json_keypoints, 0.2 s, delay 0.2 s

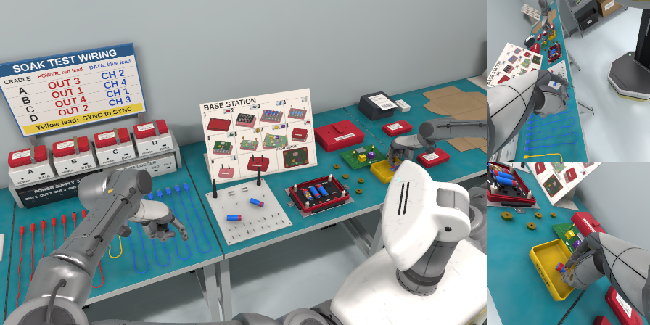R 521 -623 37, 0 1 -100, 95 31 0, 3, tips 17 38 134, 17 66 135, 7 49 67, -11 46 60. L 512 320 231, 0 15 -99, -6 99 14, 0, tips 27 -85 102, 31 -119 131, 6 -44 70, -11 -41 63. Base. Camera -113 455 998, 65 -40 -65, -54 -84 -1
{"right": {"points": [521.6, -623.6, 156.8, 510.2, -626.3, 36.8, 532.2, -619.1, 36.8], "thumb": [16.5, 38.1, 133.6], "index": [16.7, 66.2, 134.5], "middle": [7.3, 48.7, 67.4], "ring": [-11.0, 46.2, 60.5]}, "left": {"points": [512.3, 302.8, 349.7, 511.8, 330.1, 232.4, 513.1, 310.4, 229.5], "thumb": [27.2, -85.3, 102.3], "index": [31.2, -118.8, 130.9], "middle": [5.6, -43.6, 70.3], "ring": [-10.6, -41.1, 63.3]}, "base": [0.0, 0.0, 0.000]}

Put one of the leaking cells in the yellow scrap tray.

{"right": {"points": [520.8, -622.4, 140.7, 511.2, -625.2, 20.7, 530.2, -618.9, 20.7], "thumb": [17.6, 52.3, 128.8], "index": [18.7, 52.3, 129.6], "middle": [7.2, 48.3, 67.8], "ring": [-10.9, 45.4, 60.9]}, "left": {"points": [511.6, 303.2, 349.9, 511.2, 330.5, 232.6, 512.5, 310.8, 229.7], "thumb": [27.3, -85.5, 102.6], "index": [31.2, -119.0, 130.9], "middle": [6.3, -43.3, 69.6], "ring": [-10.5, -40.2, 64.1]}}
